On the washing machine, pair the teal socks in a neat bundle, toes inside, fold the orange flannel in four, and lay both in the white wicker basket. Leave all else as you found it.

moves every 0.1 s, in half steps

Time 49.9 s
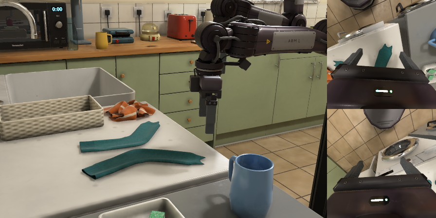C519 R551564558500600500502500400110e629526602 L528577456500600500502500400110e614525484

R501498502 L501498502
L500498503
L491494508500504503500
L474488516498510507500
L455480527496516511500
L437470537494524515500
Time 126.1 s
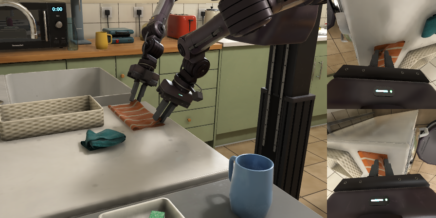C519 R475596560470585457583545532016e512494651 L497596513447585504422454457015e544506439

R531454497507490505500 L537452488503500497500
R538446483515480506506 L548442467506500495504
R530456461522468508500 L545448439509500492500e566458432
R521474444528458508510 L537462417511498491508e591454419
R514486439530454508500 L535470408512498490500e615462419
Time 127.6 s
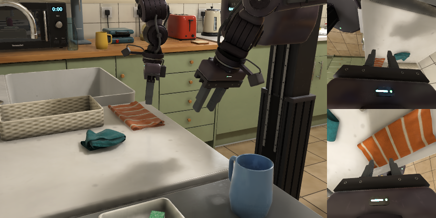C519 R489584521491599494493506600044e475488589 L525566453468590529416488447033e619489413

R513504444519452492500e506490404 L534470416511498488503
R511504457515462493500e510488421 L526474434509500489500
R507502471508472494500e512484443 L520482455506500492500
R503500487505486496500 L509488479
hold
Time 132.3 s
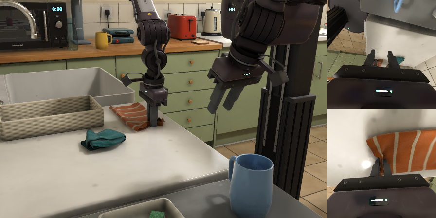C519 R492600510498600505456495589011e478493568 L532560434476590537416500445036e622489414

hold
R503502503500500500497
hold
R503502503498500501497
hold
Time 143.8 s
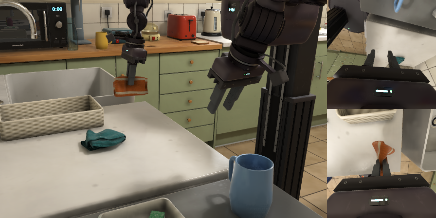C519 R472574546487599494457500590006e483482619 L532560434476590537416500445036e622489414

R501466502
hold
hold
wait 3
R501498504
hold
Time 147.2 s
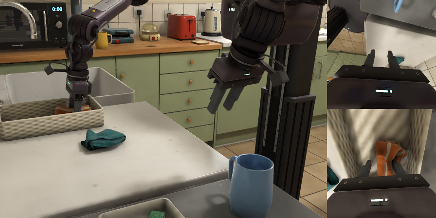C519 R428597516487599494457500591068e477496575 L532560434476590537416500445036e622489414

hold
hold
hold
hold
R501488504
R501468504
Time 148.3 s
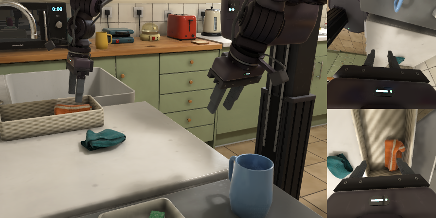C519 R432577511486599493457500590092e476485578 L532560434476590537416500445036e623489414

R553488429497496505511
R561502423497496505500
R562502419497494505506
R562502422495494507500
R561500423495496507503
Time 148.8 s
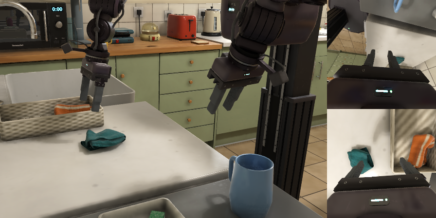C519 R448578489481597489452500588110e478486567 L532560434476590537416500445036e622489414

R561504423495496507500
R558506426495496507500
R545506441497496505500
R532504460
R516502482
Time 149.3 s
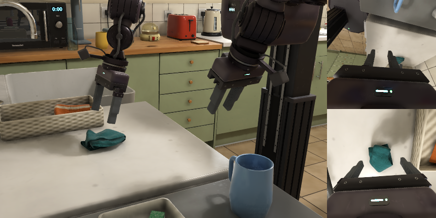C519 R460579472477596486450500586110e484488553 L532560434476590537416500445036e622489414

R506500498498500501500
hold
hold
hold
hold
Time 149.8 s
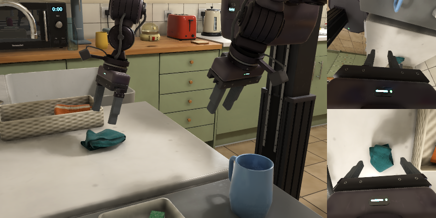C519 R460579472476596486450500587110e484489552 L531560434476590537416500445036e622489414

R489494517502500499495
R474488537503502497480
R458484559502504496500e482484541
R448484575502504493461e480482548
R439488583502504493500
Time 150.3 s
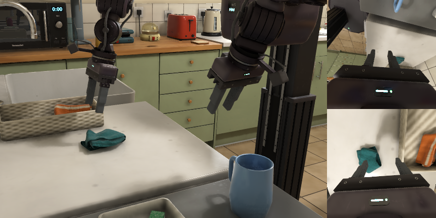C519 R450576486480597488452500588074e480485561 L532560434476590537416500445036e622489414

R439492583503504495475
R439498583505504493500
R440502581505504493493
R440504581505504493500
R442506580503504495500
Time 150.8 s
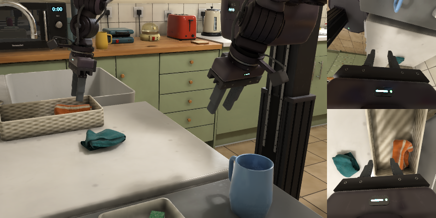C519 R433577508485599493455500590050e477485574 L532560434476590537416500445036e622489414

R453508565502504496500
R470506546502504496500
R487502524
hold
hold
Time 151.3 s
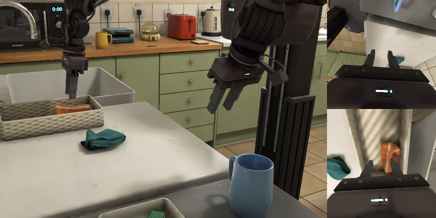C519 R427578516488599494457500590050e476485578 L532560434476590537416500445036e622489414

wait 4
R501498504
hold
hold
R503498503
hold
R501502507500500500496
R502506514
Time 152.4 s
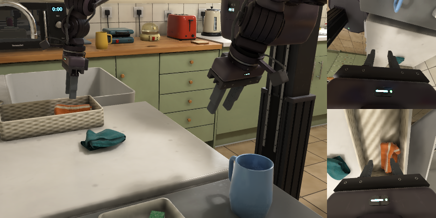C519 R427578516488599494457500590050e476485578 L532560434476590537416500445036e622489414

R502514524500500500487
R501522536
R502530537500500500484
R502534527
R503538516
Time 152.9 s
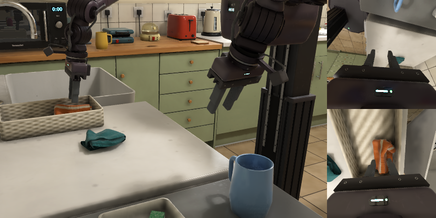C519 R427585523488599495457500590034e475488584 L532560434476590537416500445036e622489414

R501538507
R501540502
R501540502
R503534503
R501524504
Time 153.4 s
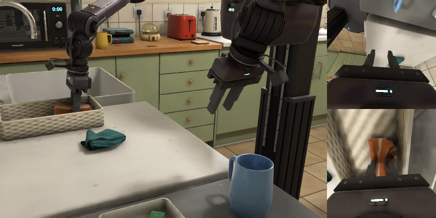C519 R427595524488599495457500590034e476494582 L532560434476590537416500445036e622489414

R503514503
hold
R501504504
hold
hold
R504504499500500500508
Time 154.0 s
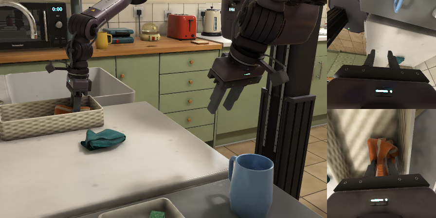C519 R427597524487599495457499590034e476495581 L532560434476590537416500445036e622489414

R508504494500500500516
R509502489
R509502489497500500524
R508504491
R506502495499500498509
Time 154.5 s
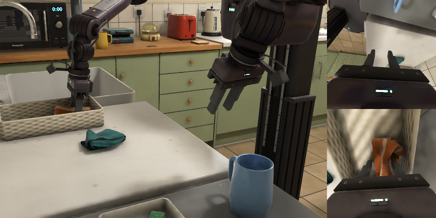C519 R428597521487599494457500590058e476496580 L532560434476590537416500445036e622489414

R508502491
R506502492500500500508
R509502489
R508502491499500498508
R509502489
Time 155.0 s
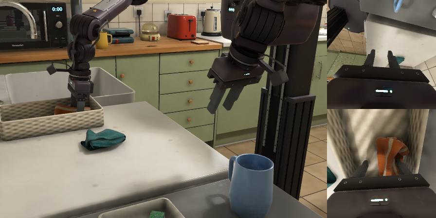C519 R430597518487599495457499590082e476496577 L532560434476590537416500445036e622489414

R509502492
hold
R504502499
hold
hold
R503492500e500494494
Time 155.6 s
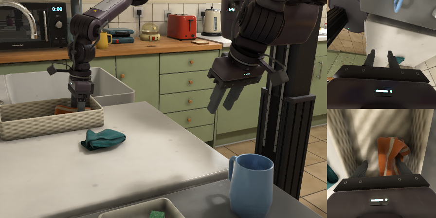C519 R430597516487599495457499590082e476496576 L532560434476590537416500445036e622489414

R503482500498500501497e499488498
R503468503e497478503
R501456507499500498477e498478507
R495454512
R490460519500500500468
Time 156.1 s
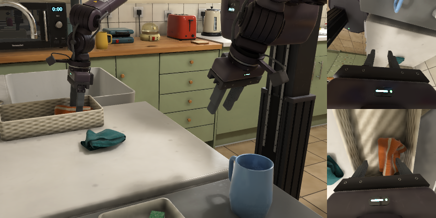C519 R430589517488599494457500590075e476490579 L532560434476590537416500445036e622489414

R489472517
R493484514
R496492508
hold
hold
hold
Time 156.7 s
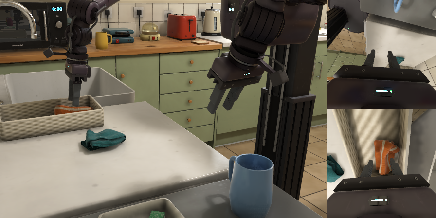C519 R428585520487599494457500590050e476488581 L532560434476590537416500445036e622489414

R497498513500500500484
R494498524499500498469
R492500528
R492500528497500500460
R492500525498500501462
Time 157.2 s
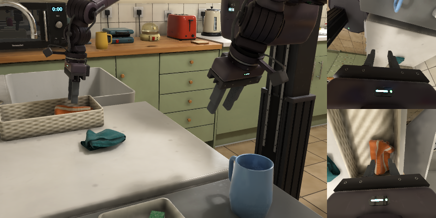C519 R426585524488599493457501590030e475488585 L532560434476590537416500445036e622489414

R492498525500500500500
R496498517
R499500508
R503508503
R503516503
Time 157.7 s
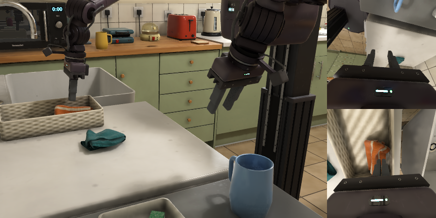C519 R425586527488599493457501590003e475488587 L532560434476590537416500445036e622489414

R501526502
R501536502
R503540503
R503538503
R501530502
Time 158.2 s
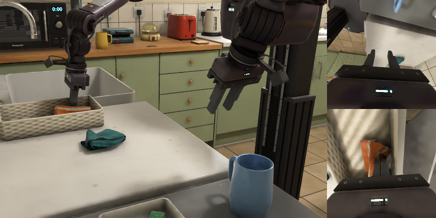C519 R425595527488599494457501590003e476494585 L531560434476590537416500445036e622489414

R501518502
R503508503
hold
hold
hold
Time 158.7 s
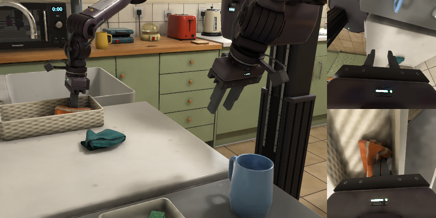C519 R425597527488599493457501590003e476495584 L532560434476590537416500445036e622489414

R503502503493500498500
R503502503489498496510
R504502499492498496500
R508502494497500497520
R509500489502500499500
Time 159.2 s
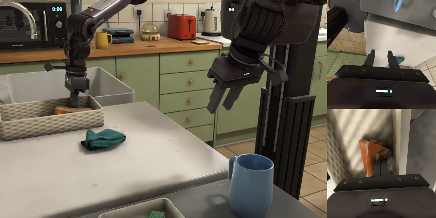C519 R425597526491599488457507590004e476495586 L532560434476590537416500445036e622489414

R508500488504500502530
R508500488
R508500491503500503518
R508500491
R508500491503500500511
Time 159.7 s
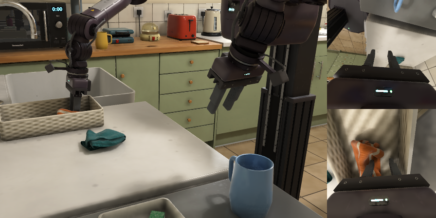C519 R427597523489599491457504590050e476495583 L532560434476590537416500445036e622489414

R509500489
R509500489501500502511
R508500488
R507500489500500500511
R508500491
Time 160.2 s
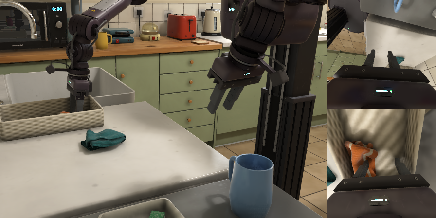C519 R429597519489599492457503590076e476496580 L532560434476590537416500445036e622489414

R508500491501502502510
R507500489
R508500491
R506500495
hold
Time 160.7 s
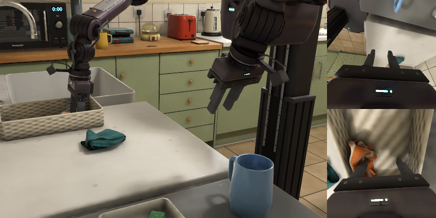C519 R430597516488599492457502590086e476496578 L532560434476590537416500445036e622489414

hold
hold
R501500504504500502500
R501500504507500502492
R500500506
R498502510501500502485
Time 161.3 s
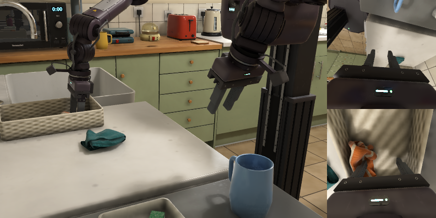C519 R430597516488599495457499590086e476496576 L532560434476590537416500445036e622489414

R496502514501500502500
R496502517501500502477
R494502515
R494502515501500502492
R494502515
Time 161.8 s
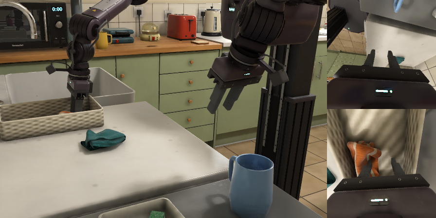C519 R429597519487599495457499590056e476496578 L532560434476590537416500445036e622489414

R497502515503500500492
R497502515
R494502515501500502493
R494502515501500502500
R496502514501500502492
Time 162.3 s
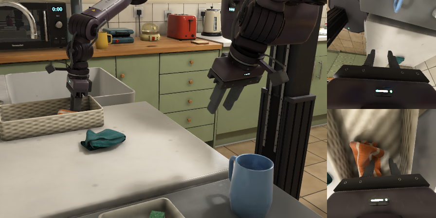C519 R427597522487599495457499590035e476495579 L532560434476590537416500445036e622489414

R496502514
R496502517503500500493
R496502517
R494502515501500502492
R494502515503500503500
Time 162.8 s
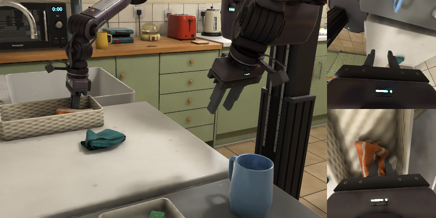C519 R426597524486599496457497590019e476495580 L532560434476590537416500445036e622489414

R496502514
hold
hold
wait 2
R501502502
R503502497
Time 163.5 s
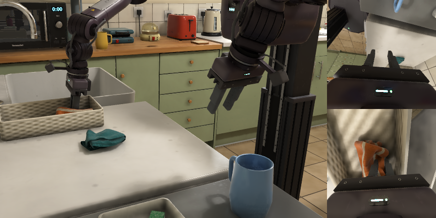C519 R426597525486599497457497590018e476495581 L532560434476590537416500445036e622489414

R506502492
R510502484
R512504480
R511504483e502498472
R510502487e502500477
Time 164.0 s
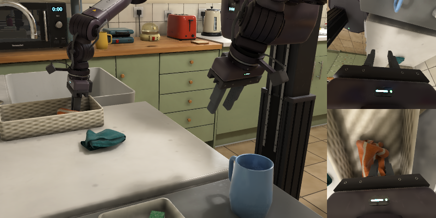C519 R428597520486599498457496590018e476495577 L532560434476590537416500445036e622488414

R508500491
R505490496
R503474500
R501454502
R503442500500500500510
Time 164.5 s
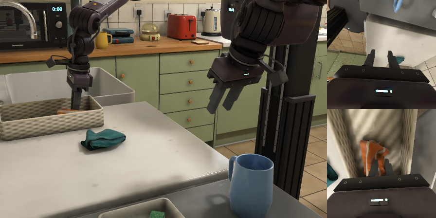C519 R429590519486599497457496590019e476492578 L531560434476590537416500445036e622489414

R508452485499500498500
R515470472496500498515
R515486472495500497500
R509492479
R505496491
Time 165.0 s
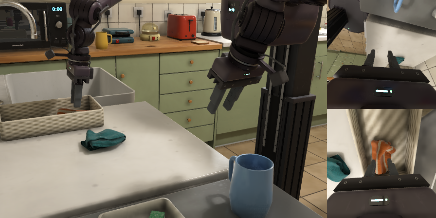C519 R431584512488599495457499590034e476489576 L532560434476590537416500445036e622489414

hold
hold
hold
R501508502
R501522502
R504536502
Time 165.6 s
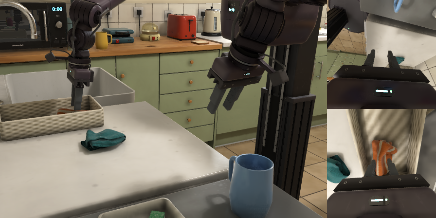C519 R431588512488599495457499590034e476490575 L532560434476590537416500445036e622489414

R503542503
R503540503
R503536503
R503526503
R501518504498500501505
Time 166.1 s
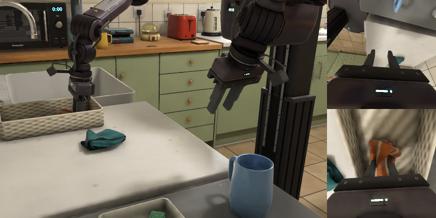C519 R432597512487599495457499590034e477496573 L532560434476590537416500445036e622489414

R500508506
R499504508499500498510
R499506511
R497506513500500500513
R497506513
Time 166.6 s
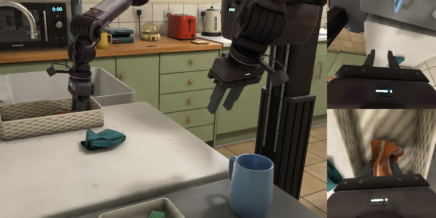C519 R431597513487599494457500590049e477496573 L532560434476590537416500445036e622489414

R499506511500500500506
R499506511
R499506511500500500505
R499506511
R501506510499500498505
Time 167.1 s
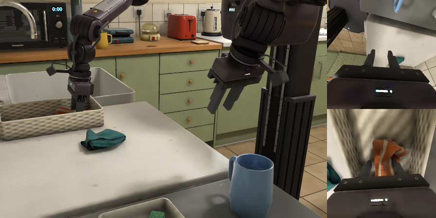C519 R430597514487599495457499590059e477496574 L532560434476590537416500445036e622489414

R499504511
R500506513499500498506
R500506513
R499504511500500500505
R499506511
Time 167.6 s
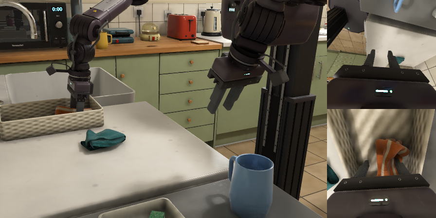C519 R430597516487599495457499590074e476496575 L532560434476590537416500445036e622489414

R499506511499500498505
R499504511
R499504511
hold
hold
hold
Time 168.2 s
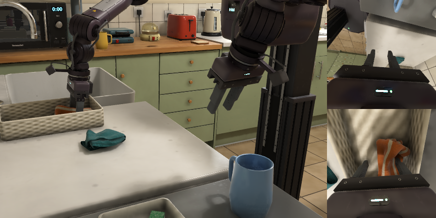C519 R429597517487599494457500590079e476496576 L532560434476590537416500445036e622489414

R504504502500500500494
R504504499500500500488
R507504496
R508504494499500498481
R508502494
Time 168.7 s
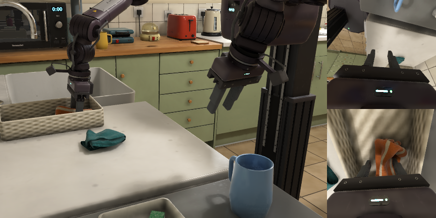C519 R430597516487599495457499590061e477496575 L532560434476590537416500445036e622489414

R508502494497500500491
R509502492
R508500494
R505490496499500498500
R503474500
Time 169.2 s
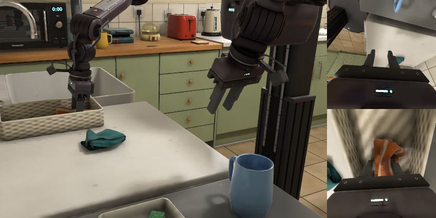C519 R431596514487599495457499590054e477496574 L532560434476590537416500445036e622489414

R503454503
R502442506499500498492
R496452517
R490470529500500500483e497480515
R487486540e497488521
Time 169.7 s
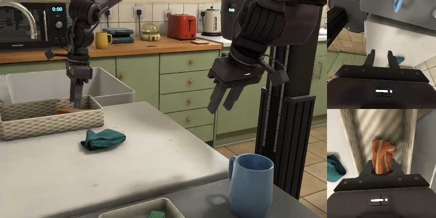C519 R429585518487599494457500590051e476489579 L532560434476590537416500445036e623489414

R487494540500500500478e497492521
R489498533
R492498525
R499498514
hold
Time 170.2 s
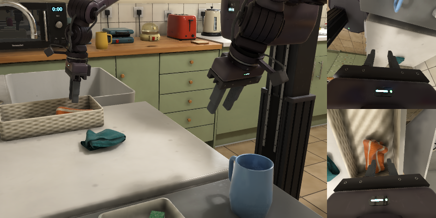C519 R427585524488599494457500590032e475487585 L532560434476590537416500445036e622489414

hold
hold
R503508503497500500500
R503520503496500498500
R502534506493500495500
R503540503491500495500
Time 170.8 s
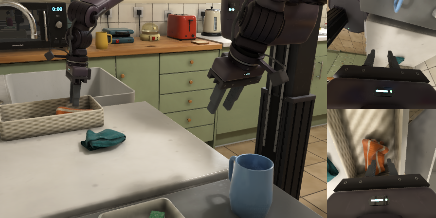C519 R427589524489599491457503590032e475490586 L532560434476590537416500445036e622489414

R504542505493500498500
R503538503
R500528503
R501516502
R503506503
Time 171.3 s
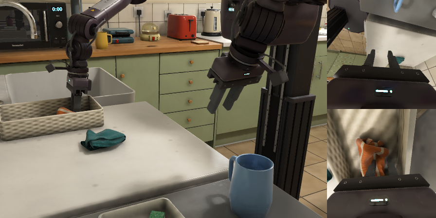C519 R427597524490599488457507590032e476495585 L532560434476590537416500445036e622489414

R503506503500500500495
hold
hold
R501504504500500500500
R502504506500500500495
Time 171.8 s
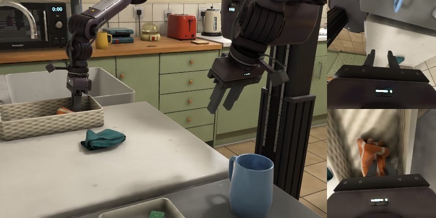C519 R427598524491599487457507590027e476495585 L532560434476590537416500445036e622489414

hold
R501506507501500502495
hold
R502506506502500499495
hold
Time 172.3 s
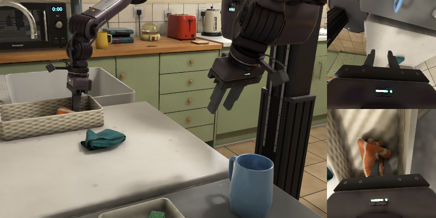C519 R427597524491599487457508590013e476495586 L532560434476590537416500445036e622489414

R501506507503500500496
hold
R501506507501500502497
hold
R502506506500500500497
